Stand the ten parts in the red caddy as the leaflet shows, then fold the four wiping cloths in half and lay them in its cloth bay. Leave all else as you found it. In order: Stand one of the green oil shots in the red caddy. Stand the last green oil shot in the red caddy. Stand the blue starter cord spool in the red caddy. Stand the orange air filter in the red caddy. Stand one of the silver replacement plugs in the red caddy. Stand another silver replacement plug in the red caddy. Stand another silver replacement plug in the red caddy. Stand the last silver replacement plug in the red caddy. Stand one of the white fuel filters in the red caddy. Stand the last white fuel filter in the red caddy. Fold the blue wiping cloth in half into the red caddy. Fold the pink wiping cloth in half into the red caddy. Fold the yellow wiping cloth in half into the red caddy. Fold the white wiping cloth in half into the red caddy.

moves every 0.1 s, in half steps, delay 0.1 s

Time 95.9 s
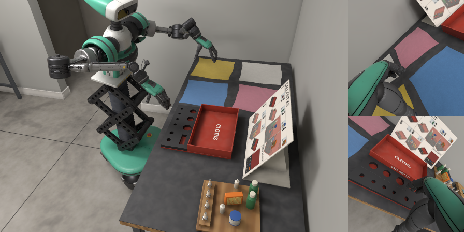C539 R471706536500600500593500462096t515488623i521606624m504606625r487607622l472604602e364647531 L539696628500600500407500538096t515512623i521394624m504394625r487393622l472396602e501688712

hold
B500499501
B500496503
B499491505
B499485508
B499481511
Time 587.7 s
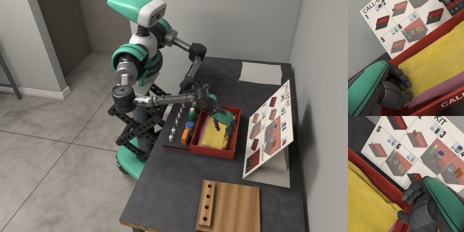C539 R546713489497600509599504489022t515528624i521566625m504565625r487566621l473568609e440669494 L543735543522596485407526527008t515464624i521442625m504442625r487441622l473439609e528693641

hold
L500500500
Lt500502501
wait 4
L500496500
L500492497
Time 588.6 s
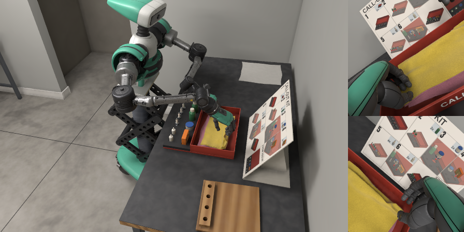C539 R547713489497600509599504489022t515528624i521566625m504565625r487566621l473568609e440669494 L543735543522596485407526527008t515464624i521442625m504441625r487441622l473439609e528693641

L497492490
L496494488
L497500490t500499500
L500506497
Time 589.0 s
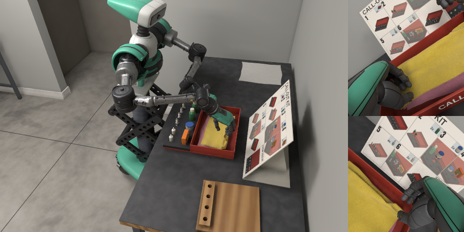C539 R547713489497600509599504489022t515528624i521566625m504565625r487566621l473568609e440669494 L542734541522596485407526527009t515466625i521442625m504441625r487441622l472439609e527693639

hold
L499504502
hold
L500502500
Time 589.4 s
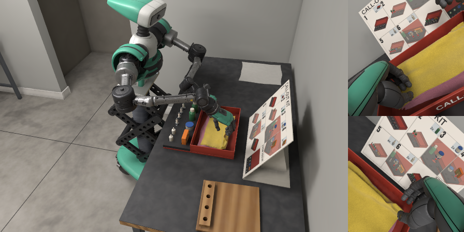C539 R547713489497600509599504489022t515528624i521566625m504565625r487566621l473568609e440669494 L542735541522596485407526527007t515464625i521442625m504441625r487441622l472439609e527693639

Lt500501500
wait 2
Lt499502500
L503502500
L506502499
L506502499
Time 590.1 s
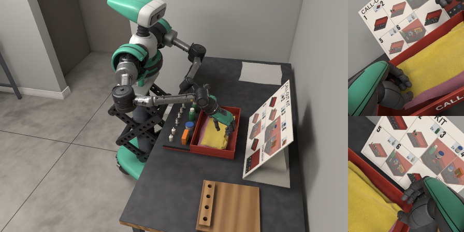C539 R546713489497600509599504489022t515528624i521566625m504565625r487566621l473568609e440669494 L543735541522596485407526527008t515465624i521442625m504441625r487441622l472439609e527693639

L506502499
L508502499
L508502499
L508502499
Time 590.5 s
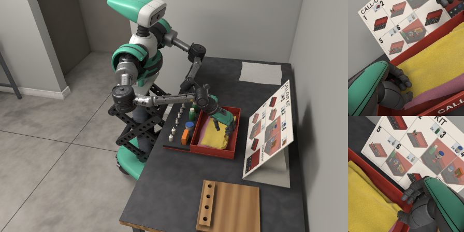C539 R546713489497600509599504489022t515528624i521566625m504565625r487566621l473568609e440669494 L544736540522596485407526527008t515465624i521442625m504441625r487441622l472439609e527693639

L508502499
L507502497
L504502498
hold
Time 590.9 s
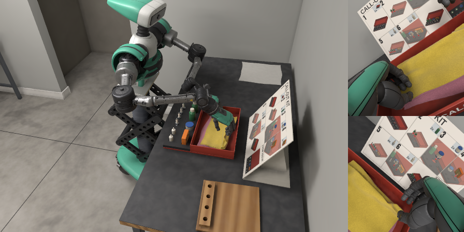C539 R546713489497600509599504489022t515528624i521566625m504565625r487566621l473568609e440669494 L545735540522596485407526527008t514465624i521442625m504441625r487441622l472439609e527693639

Lt501502501
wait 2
L500500500
L500496500500500497500
L499492502498500496500
L496490502498500496500
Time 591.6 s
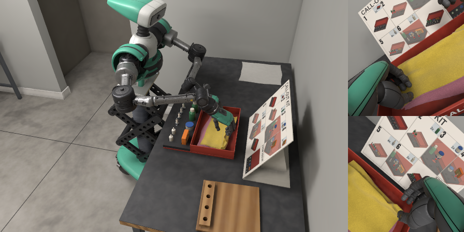C539 R547713489497600509599504489022t515528624i521566625m504565625r487566621l473568609e440669494 L545735540524596484408527527009t515466625i521442625m504441625r487441622l472439609e527693639

L493492503498500496500t500499500
L490494503498500496500
L488498504499500494500
L488500504
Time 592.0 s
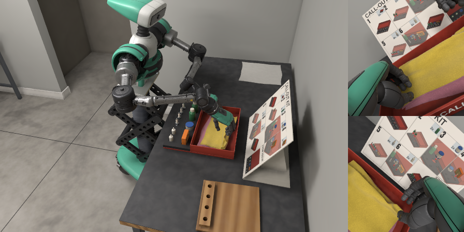C539 R547713489497600509599504489022t515528624i521566625m504565625r487566621l473568609e440669494 L543734541527595483409530527009t515465625i521442625m504441625r487441622l472439609e527693639

L490502503
L494506501
L497510500
L497510500
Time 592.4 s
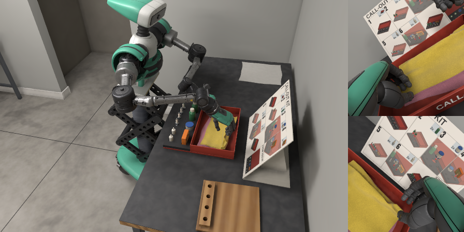C539 R547713489497600509599504489022t515528624i521566625m504565625r487566621l473568609e440669494 L542735541527595483409531527008t515465625i521442625m504441625r487441622l472439609e527694639

L500508500
L500504500
hold
hold
L500502500499500494500t500501499
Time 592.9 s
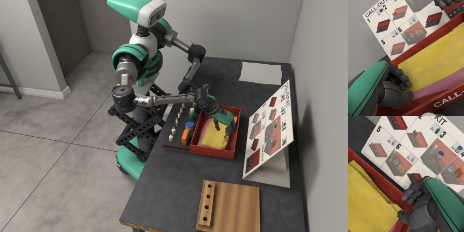C539 R547713489497600509599504489022t515528624i521566625m504565625r487566621l473568609e440669494 L542736541528595483409531527007t515464625i521442625m504441625r487441622l472439609e527694639

L499502502499500492500
hold
L500502500498500499500t499502500
Li500501500r500502500l500502500
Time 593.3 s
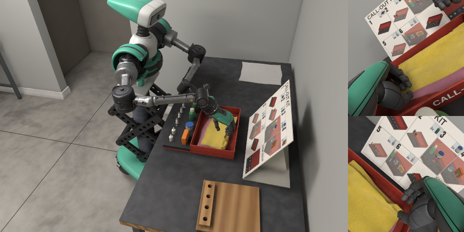C539 R547713489497600509599504489022t515528624i521566625m504565625r487566621l473568609e440669494 L542736541531593482410535526007t515464623i521442625m504441625r487441622l472439609e527695639

L500500500t500497500i500503499m500501500r500506500l500506500
Lt501492498i499505498m500502499
Lt501489497i499506498m500503499
Lt501493498r500502500
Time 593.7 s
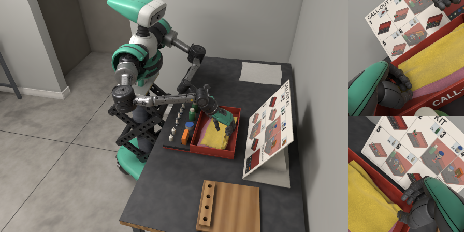C539 R547713489497600509599504489022t515528624i521566625m504565625r487566621l473568609e440669494 L542736541531593482410535526000t516458622i521446624m504443624r487446622l472445609e527695639

Lt500498499i500502500l500501500
Lt501500500i500501500
L503498500501500506500t500502501i500499500m500499501r500498500l500498500
L506498499503500510500t500507502i500495501m500496501r500494500l500494500
L506498499505500511500t499510502i500492501m500494501r500491500l500493500
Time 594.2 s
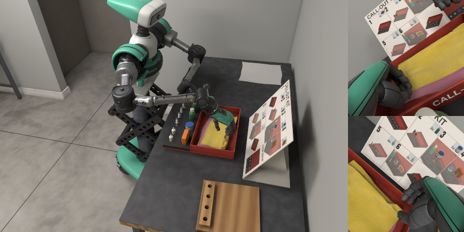C539 R547713489497600509599504489022t515528624i521566625m504565625r487566621l473568609e440669494 L542736541528594482409532526000t516459623i521446624m504444624r487446622l473444609e527695639

L506498499503500510500t499508502i500494501m500496501r500493500l500493500
L506500499501500508500t499510501i500494500m500495500r500493500l500493500
L506502499501500508500i500498500m500497500r500497500l500496500
L506502499503500507500t500511501i500496500m500495500r500496500l500495500
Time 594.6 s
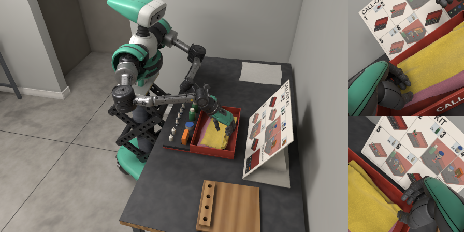C539 R547713489497600509599504489022t515528624i521566625m504565625r487566621l473568609e440669494 L543736541522596484407525527014t515466624i521438625m504438625r487437622l473435609e527694639

L504502498501500506500t500511501
L503502500500500503500t500510501m500498500
Lt500509501r500499500
hold
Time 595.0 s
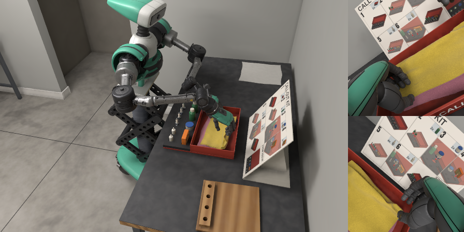C539 R546713489497600509599504489022t515528624i521566625m504565625r487566621l473568609e440669494 L544736540519597485406522527024t516473624i521434625m504434625r487434622l473432609e527694639

hold
Lt499503501i500501500r500502500l500502500
Rm500501500l500501500 Lt500495499i500504499m500501499r500506500l500506500
Rt500494500i500506500m500506500r500506500l500507500 L498500499t500490498i500506498m500503499
Rt500489500i500511500m500511500r500511500l500511500 L500494500t501488497i500506498
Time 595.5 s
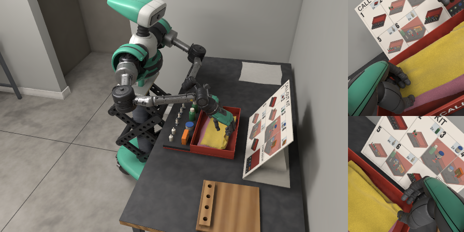C539 R546713489497600509599504489025t515527625i521567625m504567625r487567621l473569609e440669494 L544736540518597485406522527018t515469623i521438625m504435624r487438622l473436609e527694639

R500498500 L500480500t500492498r500502500l500502500
R500496500i500505500 L500468500t500498500i500501500l500502500
L500462500t500503501i500499501r500502500e507478497
R499496502 L499460502t499509503i500493502m500498501r500494500l500494500e511464495
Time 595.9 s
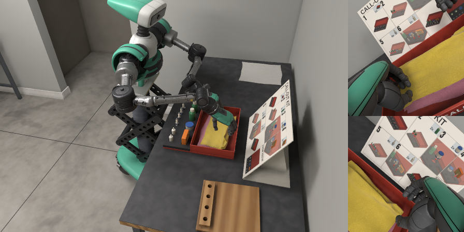C539 R547712489497600509599504489044t515517624i521576625m504576625r487577622l473579609e440669494 L544730540519597485406522527009t516463622i521441624m504437624r487441622l473439609e528692639

R495496504 L504456501502504504500t499514502i500488501m500492501r500490500l499488500e514460500
R489494509500500497500 L514452500503510507500t499517502i500485501m500487501r500484500l500485500e517458507
R481492516499500494500 L526446501504514508500l500488500e520448514
R476492524499500494500 L534442504505516511500r500492500e521440519
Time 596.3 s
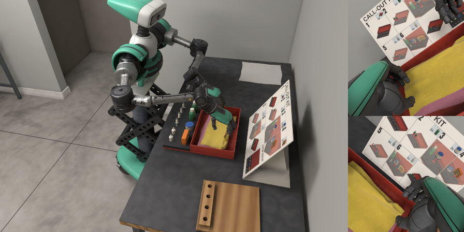C539 R545711491499600509599502489044t515517624i521576625m504576625r487577622l473579609e437669494 L547720540514598486407518533039t515480625i521426625m504426625r487426622l473424609e531682640

R476492527501500496500 L536444508505516511500e517452521
R481492528501500496500 L535450512503516510500
R494490530501500496500 L529460521503512507500
R506488533 L527470531501504506500
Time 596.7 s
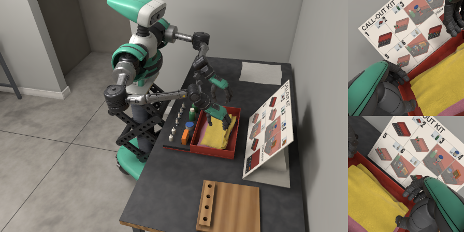C539 R541710497503600509599498489044t515517624i521576625m504576625r487577621l473579609e431668494 L554710543506599488411511543044t514483625i521424625m504424625r487423622l473421609e534675645

R518484544 L526474543502500504500
R524482556 L527476556502500504500
R530480569498500499500 L529478567
R534478577 L534480577502500504500e518490569
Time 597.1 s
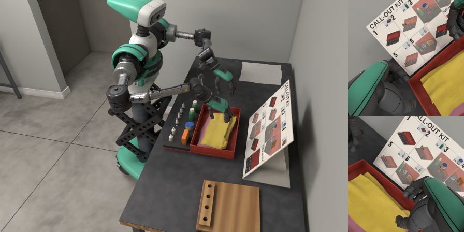C539 R546706508503600509599498489044t515517624i521576625m504576625r487577621l473579609e437668494 L559705554503599489410508544044t515483625i521424625m504424625r487423622l473421609e538674655

R536478584 L536482584
R540478586 L539482588502500504500
R540480589501500498500 L537486590502500504500
R539484591500500497500e562486512 L537488590502500504500
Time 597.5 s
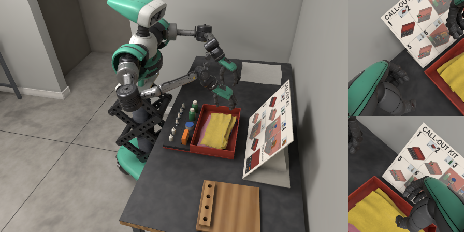C539 R554702526504600509599497489044t515517624i521576625m504576625r487577621l473579609e449668495 L567701572501599490410505544044t515483625i521424625m504424625r487423622l473421609e540673672

R539486588e565486516 L537492587502500504500
R538490585 L538494582
R540496582 L539496581502500501500
R543500579 L543498579502500501500
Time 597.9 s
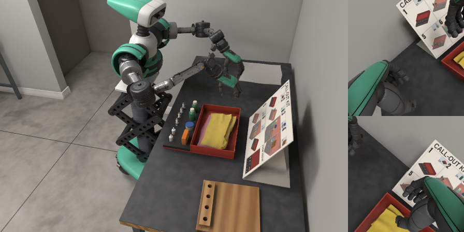C539 R563700544505600508599496489044t515517624i521576625m504576625r487577621l473579609e464666499 L575700590499600491410503544044t515483625i521424625m504424625r487423622l473421609e539674688

R548500582 L548500582e484498565
R551502587e577492544 L552500586e480496564
R556502591e580490553 L559500590e478500560
R561498591e578490562 L561500591e478500553
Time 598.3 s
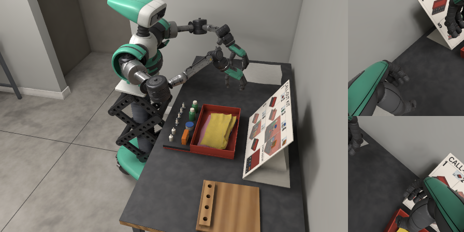C539 R575700565505600508599496489044t515517624i521576625m504576625r487577621l473579609e480665508 L588700611499600491410503544044t515483625i521424625m504424625r487423622l473421609e535674701

R562502590e575496567 L562504590
R562500585e569496573 L562500585
R559502580e560496574 L560502581
R555502575 L556500573
